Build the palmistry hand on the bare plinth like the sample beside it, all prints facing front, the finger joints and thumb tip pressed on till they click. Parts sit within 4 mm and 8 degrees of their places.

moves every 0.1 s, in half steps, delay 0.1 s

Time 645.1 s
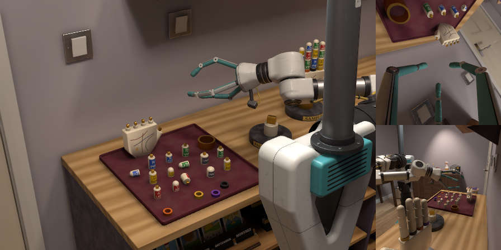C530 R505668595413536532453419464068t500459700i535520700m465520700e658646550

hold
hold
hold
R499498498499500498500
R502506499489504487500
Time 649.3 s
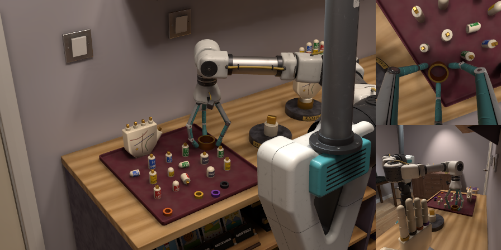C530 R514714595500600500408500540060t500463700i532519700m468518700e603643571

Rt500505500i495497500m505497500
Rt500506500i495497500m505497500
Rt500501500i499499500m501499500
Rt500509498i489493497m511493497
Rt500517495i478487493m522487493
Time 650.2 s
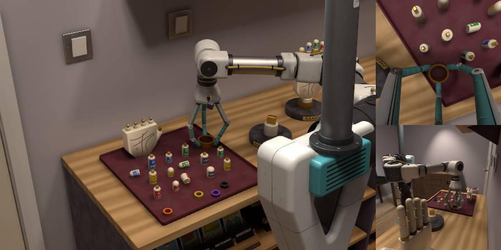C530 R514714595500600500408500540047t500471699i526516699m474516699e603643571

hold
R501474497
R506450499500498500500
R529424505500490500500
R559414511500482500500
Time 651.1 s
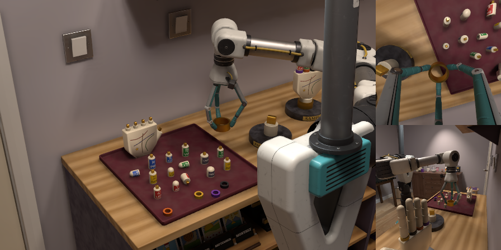C530 R528698599500600500403500526047t500471699i526516699m474516699e613638570

R632450528499458498500e605476473
R632452528501460497500
R630456527501460497500
R622462526501462497500
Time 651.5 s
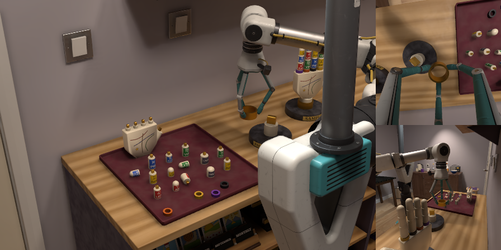C530 R550690604500600500400500503047t500471699i526516699m474516699e630633566

R597482521499470498500
R567502514500480500500
R536512505
hold
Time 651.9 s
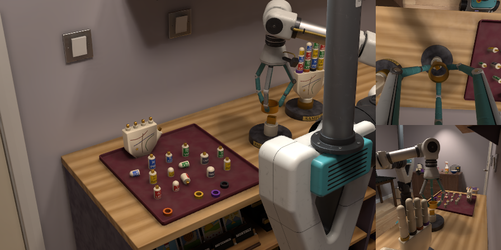C530 R565688607500600500401500487047t500471699i526516699m474516699e642633561

hold
hold
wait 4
R503514496498500501500m529483489
R503532496499498503500
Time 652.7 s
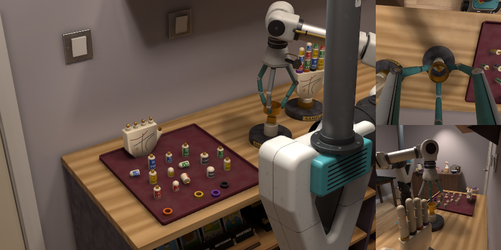C530 R566689607500600501401500486047t500471699i526516699m474516699e644633560

R504548496
R503552496499500503500
R501544497
R501532497
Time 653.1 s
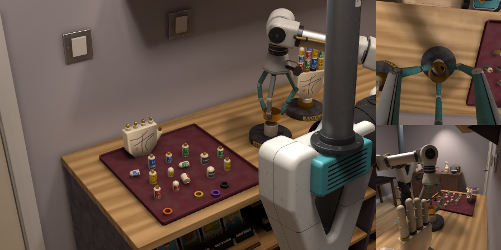C530 R567696607499600500401499485047t500471699i526516699m474516699e645635559

R501526497
R501526497
R498534496
R499540498
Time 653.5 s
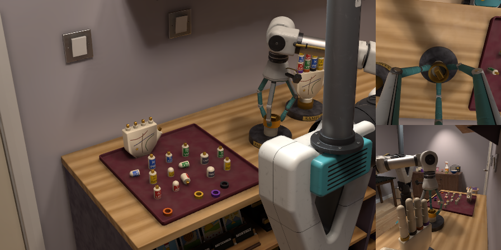C530 R567701607499600499401499486047t500471699i526516699m475516699e646637559

R499538498
R501532497t500520495i470484489
R500520496
Re502496499
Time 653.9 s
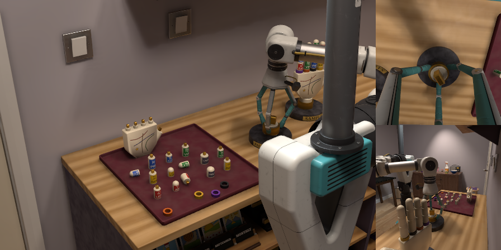C530 R567708607499600499401499486047t500471699i526516699m475516699e646639559

hold
hold
hold
hold
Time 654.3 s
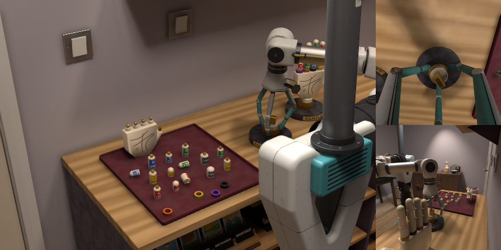C530 R567709607499600500401499486047t500471699i526516699m474516699e646638559

R505498488
R513498480
R519498471
R524498463
R527498460500500500500t500518496i474480490m532484490
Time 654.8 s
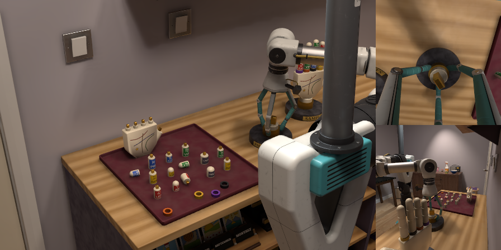C530 R567709606498600500401498486047t500472698i524518699m472516699e648638558

R525498461
Ri476478490m533485489
R514498478
Rm534486489
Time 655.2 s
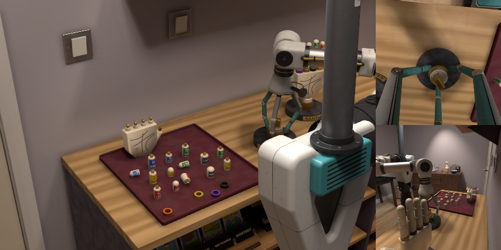C530 R570709601498600501401498486047t500473699i523519699m471516700e652637555

hold
R505498491
hold
Rm534485489
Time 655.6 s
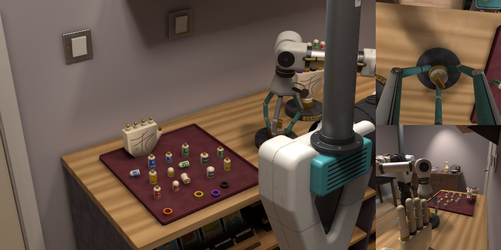C530 R571709600498600501401498486047t500472699i524518699m472517699e653637554

hold
hold
hold
hold
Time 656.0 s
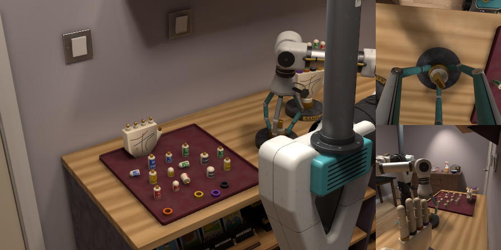C530 R571709600498600500401498486047t500472699i525517699m473517699e653637554

hold
Rt500514496i479486493m524488492
Rt500505499i492495498m508496498
Rt500499500i500501500m499500500
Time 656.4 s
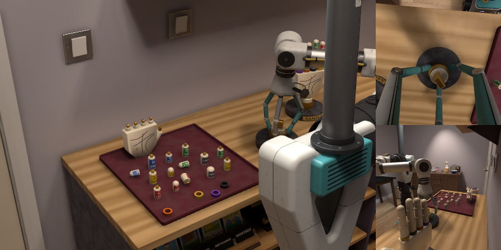C530 R571709600498600500401498486048t500471699i526516699m474518699e653637554

Rt500499500i500501500m498500500
Rt500498500i501501500m498501500
Rt500498500i501501500m498501500
Rt500494500i505502500m495502500
Rt500492500i506502500m494502500
Rm496500500
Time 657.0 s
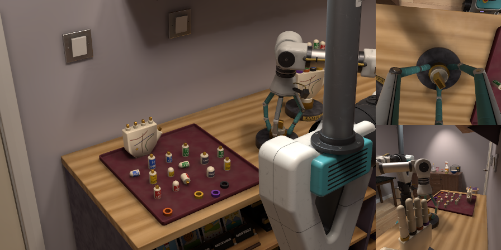C530 R572709600498600500401498486056t500467699i529519699m470520699e653637554

hold
R499492498
R499472498
R496448496
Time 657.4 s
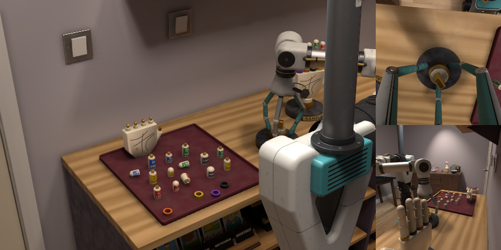C530 R572709600498600500401498486065t500461699i534520699m466520699e653637554

R479418488500504500500
R456400479500512500500
R424404468499522498500
R398420457499532498500e421482543
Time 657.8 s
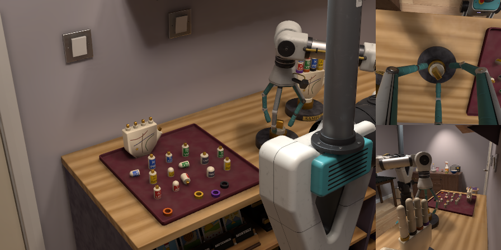C530 R569699599498600500401498488065t500461699i534520699m466520699e651635556

R379438450499538498500e409484547
R371448448499540498500e398484546
R367454448500542500500e390486543
R363458449500542500500e385484539
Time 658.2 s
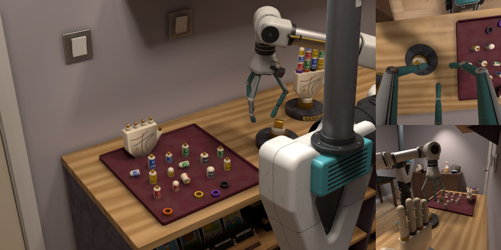C530 R552688593499600500400499507065t500461699i534520699m466520699e638633563

R361462453500542500500
R359468458500542500500
R358472465500542500500
R356476471500542500500
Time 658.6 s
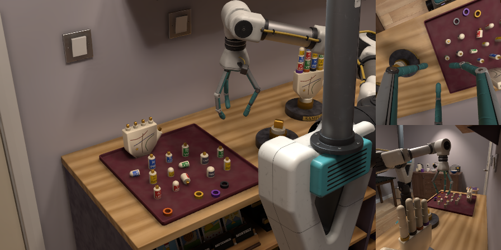C530 R530682586500600500404500529065t500461699i534520699m466520699e618630570

R353482479500542500500
R352488486500542500500e360484496
R352494493501542502500
R352498499503542501500
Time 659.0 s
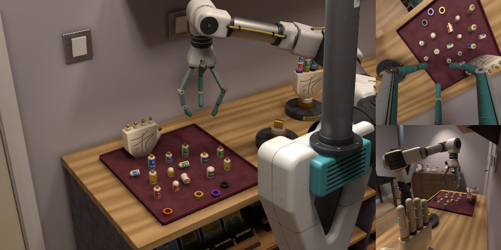C530 R506679583500600499414501551065t500461699i534520699m466520699e595628571

R352502502503542501500
R351504505503542501500
R355504505503540501500
R364506505503538501500
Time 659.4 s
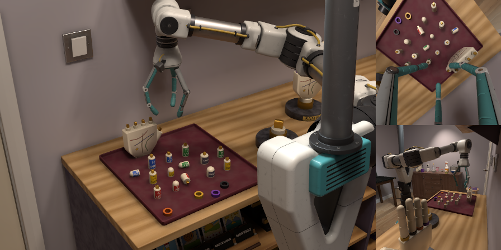C530 R483680584501600499428501569065t500461699i534520699m466520699e571626567

R394516503503530501500
R429526501503520501500
R464524500
R485514501
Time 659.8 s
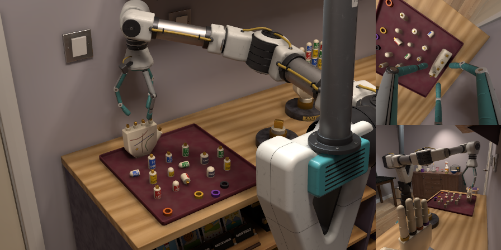C530 R464682585501600500442501581066t500461699i534520699m466520699e550625558

R495504498501502502500
hold
hold
R501498497
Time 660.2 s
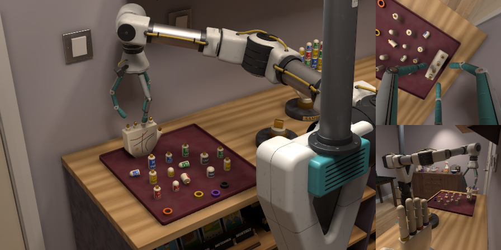C530 R462684585500600500444500583066t500461699i534520699m466520699e549626557

hold
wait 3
R503516496t500498500i502501500m498501500e501504502
R504534496
R504550496
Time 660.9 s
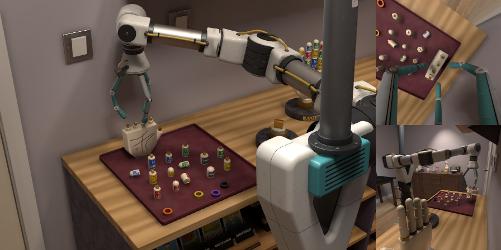C530 R462685585500600500444500583067t500460699i535520699m465520699e549626558

R503556496
R500550496
R500540496
R500524496
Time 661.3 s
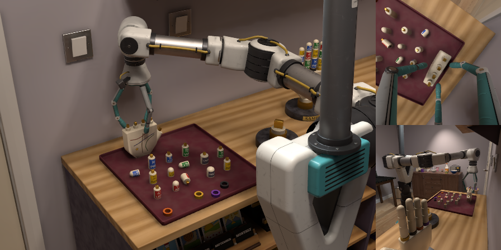C530 R462694585500600500444500583069t500459699i535521699m464521699e550630559

hold
hold
hold
Rt500507500i492495500m508495500
Rt500504502i493495500
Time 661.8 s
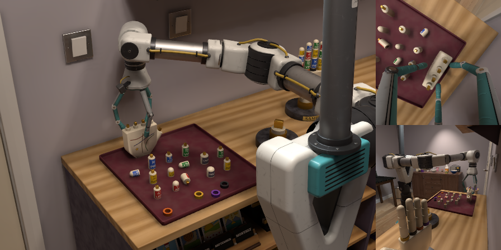C530 R462696585500600500444500583069t500459699i535521699m464521699e551632559

Rt500504502i493495500m508496500
Rt500504502i493496500m507496500
Rt500506501
Rt500507501
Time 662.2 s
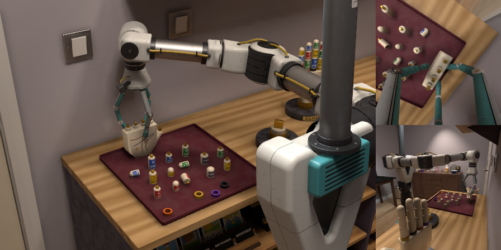C530 R462696585500600500444500583049t500467701i526515699m475515699e551632559

Rt500508500i496498500m502498500
Rt500508500i496497500m503498500
Rt500509499i496496500m504497500
hold
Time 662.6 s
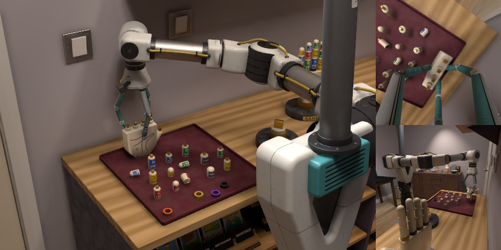C530 R462696585500600500444500583042t500473702i523514700m476514700e551632559

Rt500508499i497495499m504496499
Ri497494499m504495499
Ri497493498m504494498
Ri498493498m502494498
R501486497
R503462496
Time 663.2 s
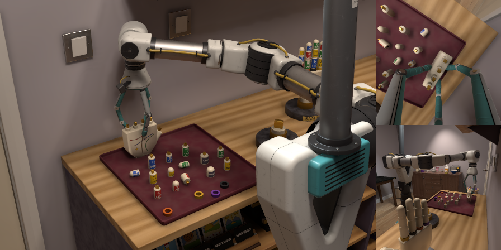C530 R462696585500600500444500583041t500473703i523513700m477514700e551632559

R521440498500504500500
R556426501501514502500e554468529
R593430503500522500500e595474542
R623446506500530500500e621484551
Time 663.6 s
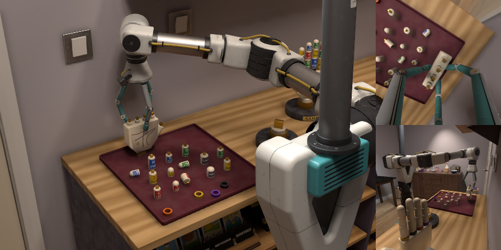C530 R465690585500600500445500584041t500472703i523513700m477513699e554629560

R640460507500532500500e634494550
R646470506499534498500e637500542
R646472506499534498500e639500532
R645472504499536498500e634498523
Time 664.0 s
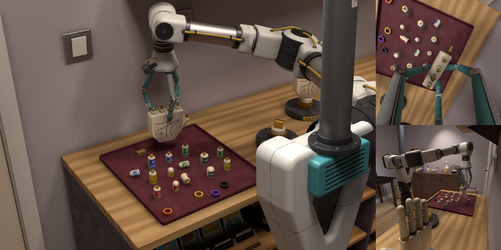C530 R486683587500600501460499592041t500472703i523513699m477513699e575627569

R645472504499536498500e637498515
R645472504499536498500e635498507
R646472506499534498500e638500499
R646472506499534498500e636498491
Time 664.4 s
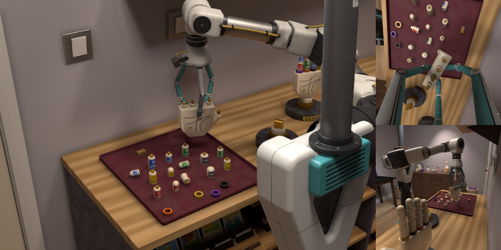C530 R509679588500600501479499598041t500472703i523513699m477513699e598627571

R646472506499534498500e632498484
R645472509499536498500e627498477
R641470515499536498500e622496471
R639468525499536498500
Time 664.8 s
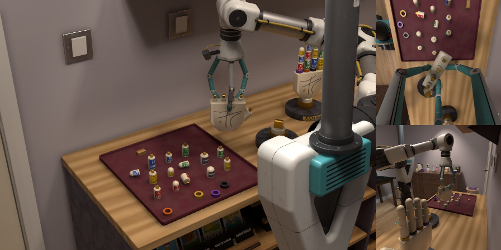C530 R532676589500600501498499600041t500472703i523513699m477513699e619626569

R636466540499536498500
R631464553500536500500
R623462564500536500500
R616462572500534500500
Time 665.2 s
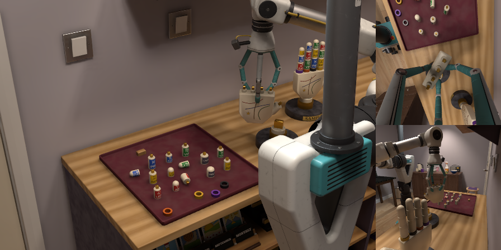C530 R555671595500600500518500598041t500472703i523513699m477513699e637626563

R596474564499528498500
R573494549501522497500
R544508530
R521508512502506499500
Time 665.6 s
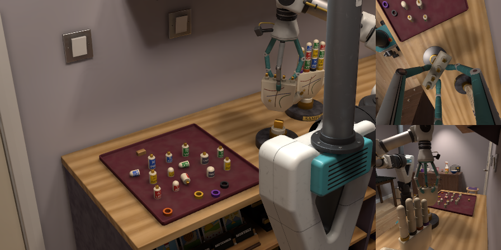C530 R571668605500600500534500594041t500472703i523513699m477513699e645626559

R508502503
hold
hold
hold
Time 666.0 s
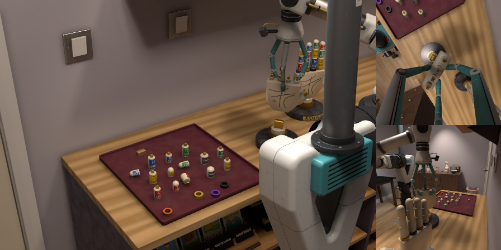C530 R574669607500600500537500593041t500472703i523513699m477513699e646627559

hold
hold
R497494495
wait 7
R496500482496500500500
R491508469494500501500
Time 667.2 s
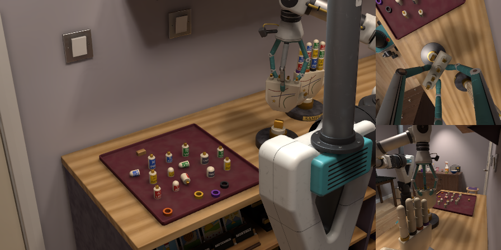C530 R574669607500600500537500593041t500472703i523513699m477513699e646627559

R489520463494500501500
R491528469494500501500
R494530479
R496528488
